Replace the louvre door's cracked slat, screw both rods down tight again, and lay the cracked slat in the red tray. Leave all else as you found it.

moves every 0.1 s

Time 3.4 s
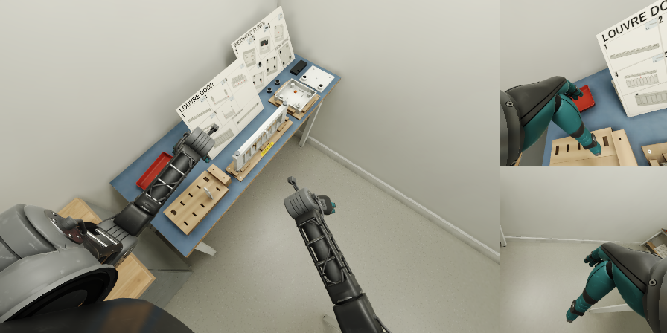C565 R554696300492600505598507517096t515488623i521606624m504606625r487607622e558631207 L443687352510599504590493456096t515512623i521394624m504394625r487393622e410643262 E541564

hold
R500498500 L500498500
R500492500e500492500 L500492500e500492500
R500485500e500484500 L500485500e500484500
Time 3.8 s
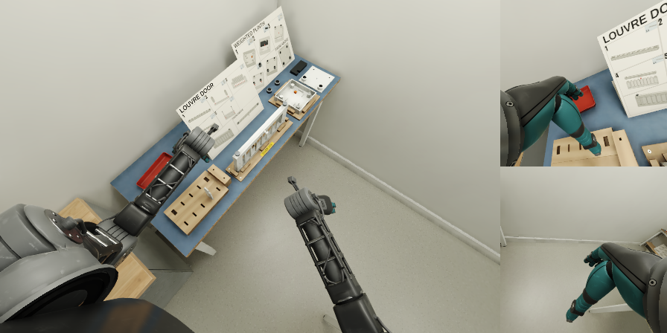C565 R554695300492600505598507517096t515488623i521606624m504606625r487607622e558632207 L443686351510599504590493456096t515512623i521394624m504394625r487393622e410644262 E541564

R500478501e500479500 L500479501e500479500
R500474500e501479500 L500475500e500479500
R500474500e501479500 L500474500e500479501
R500478500e500479500 L500477500e500479500
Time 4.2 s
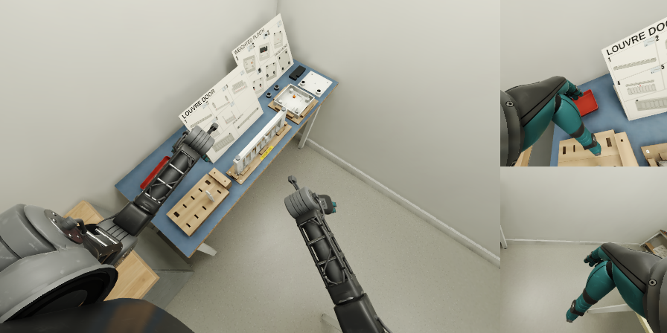C565 R554694300492600505598507517096t515488623i521606624m504606625r487607622e559632207 L443685352510599504590493456096t515512623i521394624m504394625r487393622e410644263 E541564

R500479500e500479500 L500479500e500479500
R500480500e500479500 L500480500e500479500
R500481500e500479500 L500481500e500479500
R500480500e500479500 L500480500e500479500
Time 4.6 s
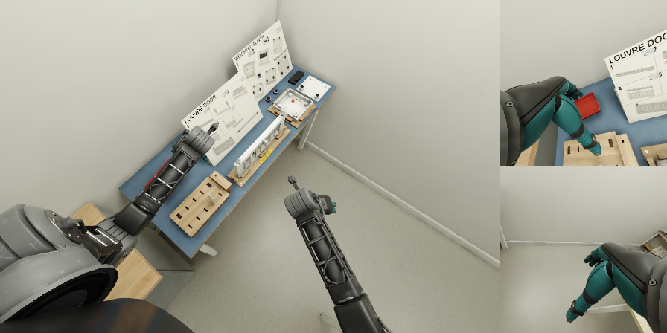C565 R554694300492600505598507517096t515488623i521606624m504606625r487607622e559632207 L443685352510599504590493456096t515512623i521394624m504394625r487393622e410644263 E541564

R500479500e500479500 L500479500e500479500
R500480500e500479500 L500479500e500479500
R500484500e499480500 L500483500e500479499
R500490500e498485500 L500491500e501484499
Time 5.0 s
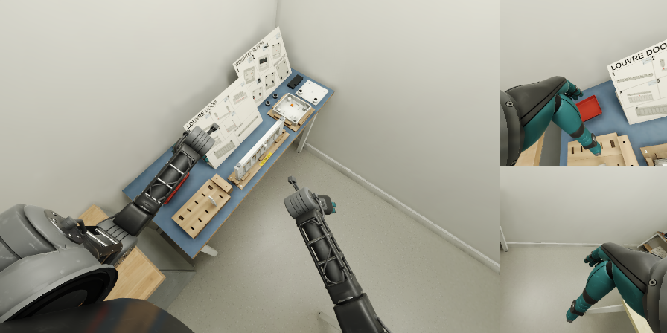C565 R554695300492600505598507517096t515488623i521606624m504606625r487607622e558631207 L443686352510599504590493456096t515512623i521394624m504394625r487393622e410644263 E541564

hold
hold
R500500500
hold
L500499500
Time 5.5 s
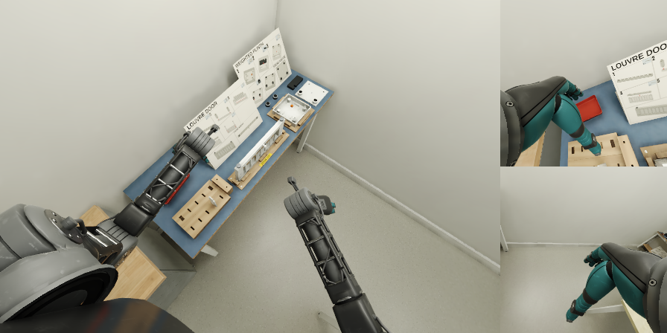C565 R554696300492600505598507517096t515488623i521606624m504606625r487607622e558631207 L443687352510599504590493456096t515512623i521394624m504394625r487393622e410643262 E541564

hold
Li501500500r500507501
Li502500500m501500500r500533498
Lm502500500r502561474
Lr502555453
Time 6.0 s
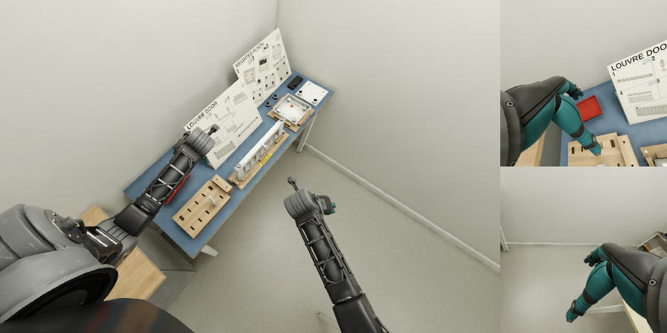C565 R554696300492600505598507517096t515488623i521606624m504606625r487607622e558631207 L443687352510599504590493456096t515512623i523395624m505394625r485430618e410643262 E541564

Li501500500r504530450
Lr502508473
hold
Lr500500495
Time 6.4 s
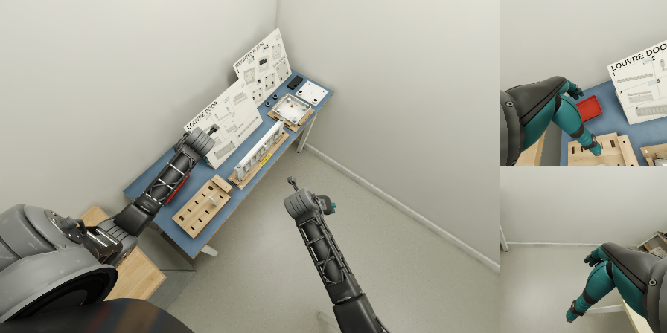C565 R554696300492600505598507517096t515488623i521606624m504606625r487607622e558631207 L443687352510599504590493456096t515512623i524395624m506394625r490461571e410643262 E541564

hold
Ri501500500r500494501
Ri502500500m501500500r500467498
Rm502500500r502438474
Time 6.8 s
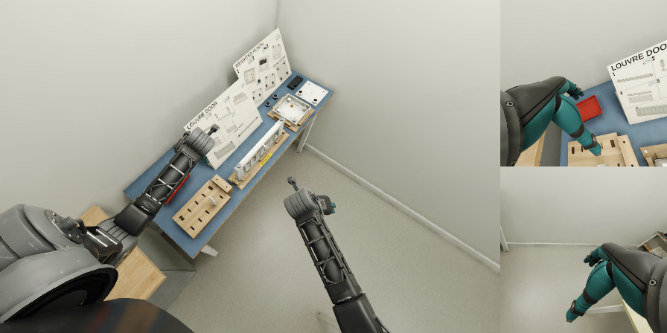C565 R554696300492600505598507517096t515488623i522605624m504606625r487596623e558631207 L443687352510599504590493456096t515512623i524395624m506394625r490460566e410643262 E541564

Rm502500500r502445453
Ri501500500r504470450
Rr501493472
hold
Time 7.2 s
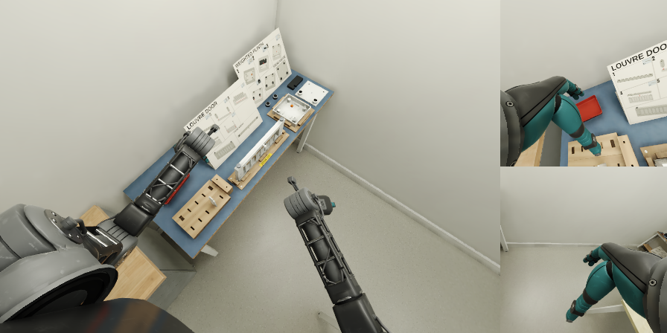C565 R554696300492600505598507517096t515488623i524605624m506606625r490540571e558631207 L443687352510599504590493456096t515512623i524395624m506394625r490460566e410643262 E541564

Rr500500495
R504499497500499500500t500510501i500486501m500489500 L503500498500502500500t500490501i500514501m500511500
R512496490500496500500t500512501i500485501m500488500 L508499494500506500500t500488501i500515501m500512500
R522493481500492499500t500513501i500487500m500488500 L514498489500511500500t500487501i500513500m500512500
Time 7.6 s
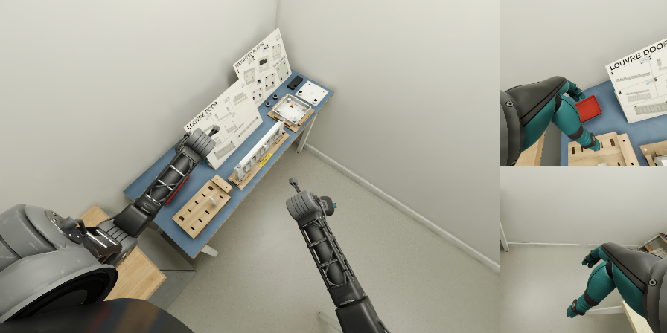C565 R556695298492600505598507520085t515496624i524593626m506598625r490540566e560631204 L444687350510599503588493453084t515504624i524407626m506403625r490460566e409643262 E541564

R531491473500488499500t500512500i500489500m500488500 L520498484501515499500t500488500i500511500m500512500
R537490468501486499500t500513500i500488500m500488500e539492456 L522498482501518499500t500487500i500512500m500512500
R540489465501485498500t500512500i500488500m500488500e540486454 L524497481500519500500t500488500i500512500m500512500
R540488466500485498500t500512500i500488500m500488500e536482454 L525496481500519500500t500489500i500512500m500512500
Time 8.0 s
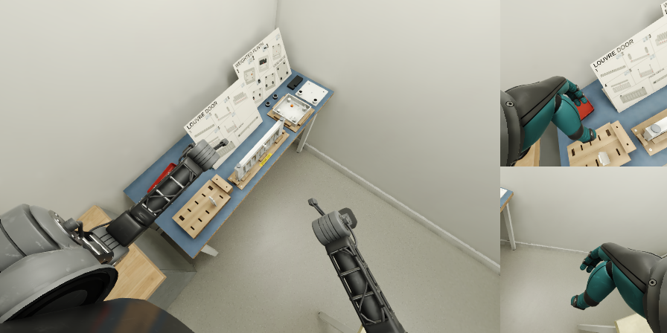C565 R571691285493600504592504538056t515511624i524579625m506583625r490540566e576628187 L454686343511599502573493432055t515489624i524421625m506417625r490460566e405642258 E541564

R539488466500485499500t500510500i500495500m500488500e532479454 L525497481501520499500t500490500i500505500m500512500
R540488466500485499500t500509500i500495500m500495500e529476454 L524498481501520499500t500491500i500505500m500505500
R540488466500485498500t500502500i500497500m500495500e525473455 L524497481500519500500t500497500i500503500m501505500
R540488466500485498500t500503500e522470457 L524496482500519500500t500497500
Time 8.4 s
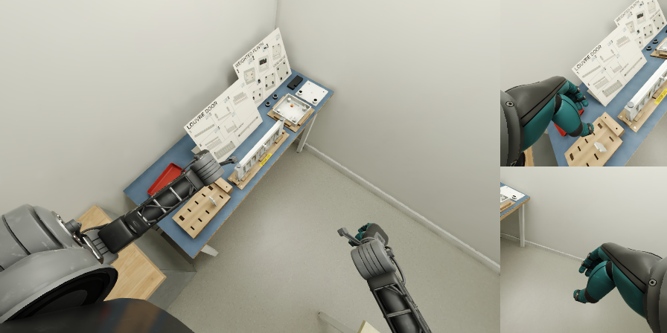C565 R588686271495600503581502558037t515521624i524572626m506573625r490540566e588618167 L464684335511599499551494414036t515479624i524428626m506427625r490460566e400640256 E541564

R539488466500485499500t500505499i500496499m500495499e519467459 L525497482500519499500t500498499i500502499m500503499
R539488466500486499500t500502500i500499500m500499500e516466461 L525497481500520499500t501489498i499506499m500506498r500500498
R540488466500486498500 L525497481501520499500t500497500i500502500m500502500r501500500
R539489465499485498500 L524497481501519499500t500493499i500504500m500504500r500500498e491495507
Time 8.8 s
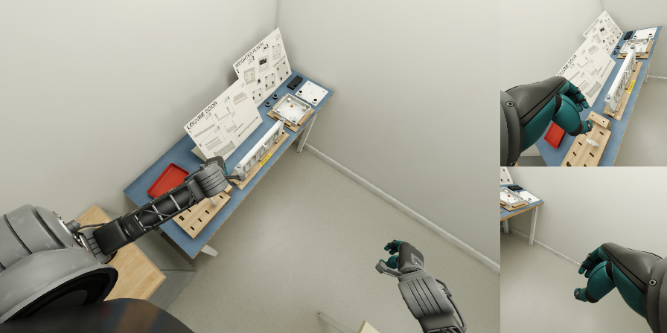C565 R605680256497600502567501575032t515523624i524570625m506570625r490540566e595603150 L475683327511599497523495403024t516472623i523433625m506432624r490460565e396639257 E541564

R539488465499485498500i500501500 L524497481501519499500t499505501i501497501m500497501r500500501
R539488467500485499500 L525497482501519500500
R537489468500486499500 L525497481500519500500
R533490472500488498500 L525496481500520500500
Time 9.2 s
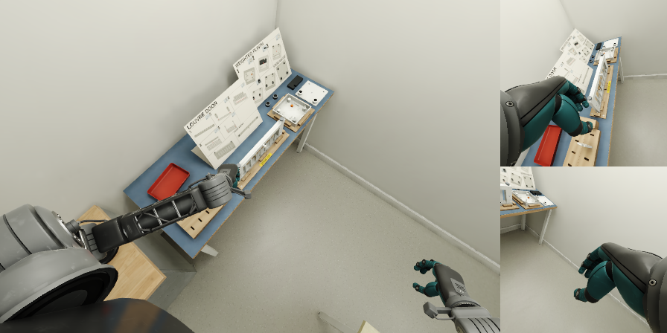C565 R620676243498600501551500586033t515523624i524570625m506570625r490540566e597589139 L485682319510599496498496400030t515476624i524431626m506430625r490460566e395637261 E541564

R523494479499491499500 L524496482501520500500
R514496487499495499500 L524497481501519499500
R507498495 L524497481501519499500e502498514
R501500499500499500500 L525497481501519500500
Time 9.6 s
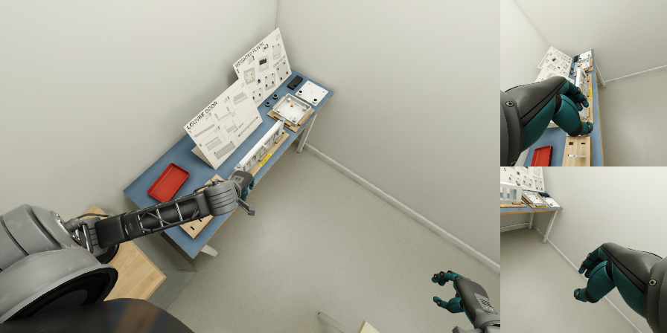C565 R629673235500600500541500591033t515523624i524571625m506570625r490540566e597585136 L496680310509599494466498406032t515477624i524430626m507430625r490460566e395637266 E541564

L525497482501519500500
L525497481501520500500
L524497481501520500500
R500500500 L525497481500519500500
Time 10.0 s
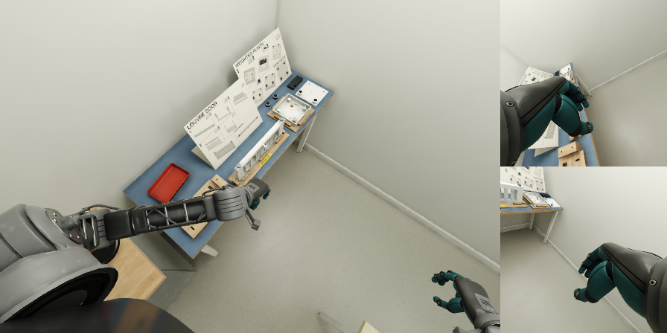C565 R629673235500600500540500592033t515523624i524571625m506570625r490540566e597585136 L507679302506600495440499420032t515477624i524430626m507430625r490460566e399637271 E541564

L525497481500519500500
L525496481501519499500
L524496481501519499500
L525497481501520500500
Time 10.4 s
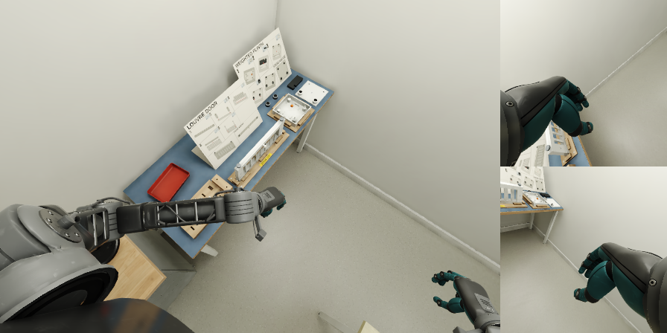C565 R629673235500600500540500592033t515523624i524571625m506570625r490540566e597585136 L518677294505600494420500440032t515477624i524430626m507430625r490460566e405638277 E541564

L525497481501520500500
L525497481501519500500
L525497481502519500500
L525496481502519500500
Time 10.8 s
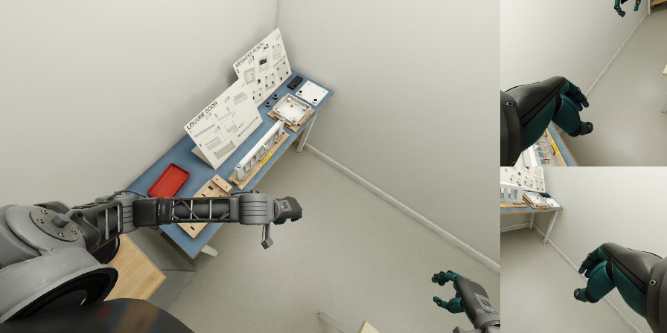C565 R629673235500600500540500592033t515523624i524571625m506570625r490540566e597585136 L529676285502600496406501466032t515477624i524430626m507430625r490460566e414639282 E541564

L524496481501519500500
L524497481501519501500
L525497481501519501500
L525496481501519500500
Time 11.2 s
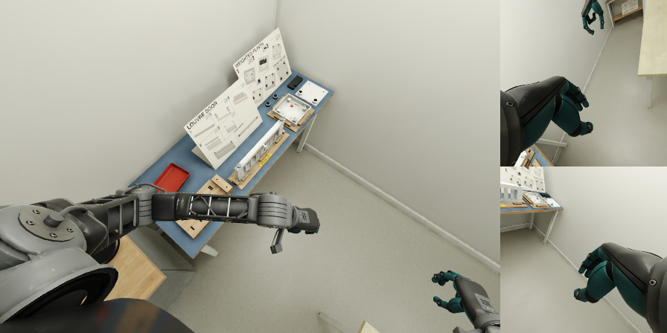C565 R629673235500600500540500592033t515523624i524571625m506570625r490540566e597585136 L539675277500600498400500494032t515477624i524430626m507430625r490460566e426638287 E541564

L523496482501519500500
L520497484501516500500
L516498488501512500500
L510499492500507500500
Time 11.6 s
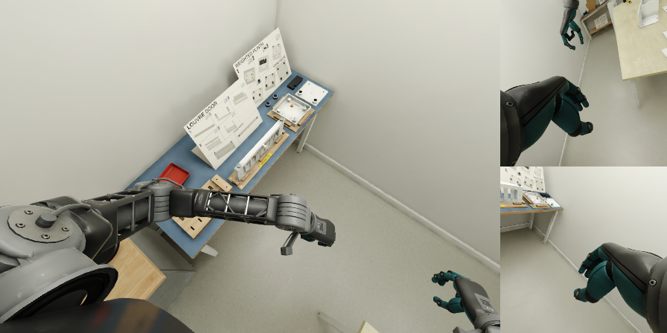C565 R629673235500600500540500592033t515523624i524571625m506570625r490540566e597585136 L548673270500600500402500518032t515477624i524430626m507430625r490460566e436637290 E541564

L504499497500503500500
hold
hold
hold
B501500501
